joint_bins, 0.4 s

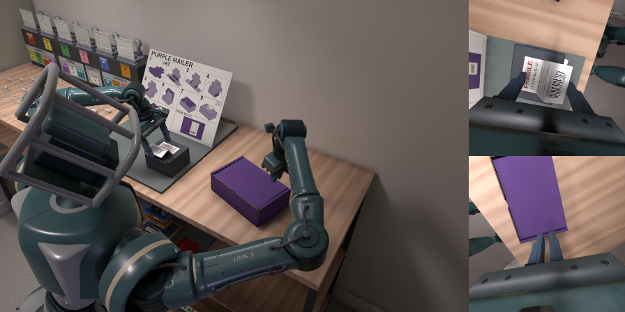R joints 103 38 -84 85 -78 88 -36, 538 -148 1024, 15 24 -96, 99 -10 13, 11. L joints 118 71 -106 118 -75 79 -33, 414 269 977, 17 -23 -96, -97 -21 -12, 80. Torso joints 315. Base. Camera -134 -613 1726, 57 54 -61, 70 -71 2

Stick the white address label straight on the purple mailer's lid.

128 128 128 128 128 128 128 24 130 127 130 126 131 132 128 185 128 128 128 128
